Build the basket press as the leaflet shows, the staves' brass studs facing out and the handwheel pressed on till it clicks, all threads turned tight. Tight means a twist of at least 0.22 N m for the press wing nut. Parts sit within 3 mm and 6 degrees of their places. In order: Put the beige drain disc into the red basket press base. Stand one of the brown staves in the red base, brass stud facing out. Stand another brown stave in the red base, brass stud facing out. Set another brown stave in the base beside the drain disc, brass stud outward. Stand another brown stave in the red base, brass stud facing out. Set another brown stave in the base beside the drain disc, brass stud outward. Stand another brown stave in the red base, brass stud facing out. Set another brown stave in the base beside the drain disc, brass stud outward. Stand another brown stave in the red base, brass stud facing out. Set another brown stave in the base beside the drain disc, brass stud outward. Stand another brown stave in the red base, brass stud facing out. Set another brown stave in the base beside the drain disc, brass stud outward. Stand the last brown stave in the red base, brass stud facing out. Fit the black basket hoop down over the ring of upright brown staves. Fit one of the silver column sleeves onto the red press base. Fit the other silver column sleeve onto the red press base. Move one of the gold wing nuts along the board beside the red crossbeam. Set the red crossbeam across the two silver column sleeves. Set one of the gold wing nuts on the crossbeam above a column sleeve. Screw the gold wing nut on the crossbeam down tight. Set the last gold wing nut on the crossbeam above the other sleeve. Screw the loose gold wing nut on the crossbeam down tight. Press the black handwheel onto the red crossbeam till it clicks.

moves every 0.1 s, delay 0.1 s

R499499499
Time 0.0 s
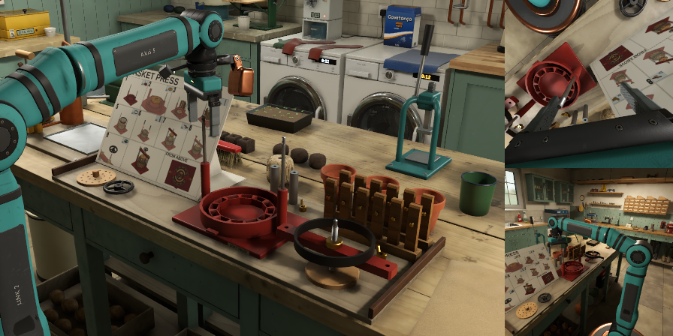C523 R469613574500600500450500587110

R499492499
R499480499
R499465499
R498453500
R489453504500499500500
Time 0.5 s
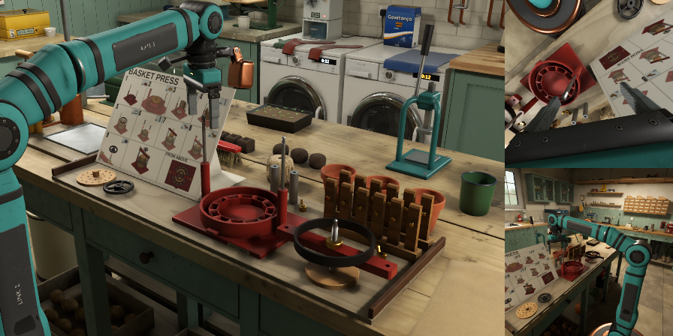C523 R469607574500600500450500587110

R475462510500498500500
R456480518500496500500
R439497525500495500460
R428513530500494500460
R424525532500493500460
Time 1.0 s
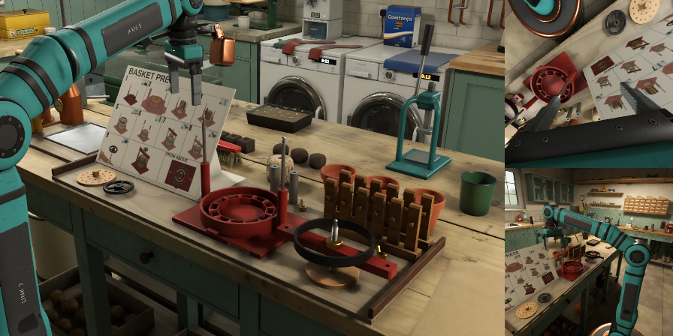C523 R456596580500600500447500585100

R424534533500492501460
R425539532501491501475
R426543531501491501500
R427546530501491501500
R429549529501491501500
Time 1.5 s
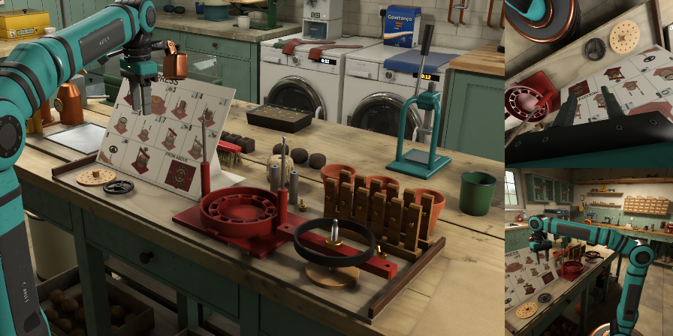C523 R426610593501600500437501578045

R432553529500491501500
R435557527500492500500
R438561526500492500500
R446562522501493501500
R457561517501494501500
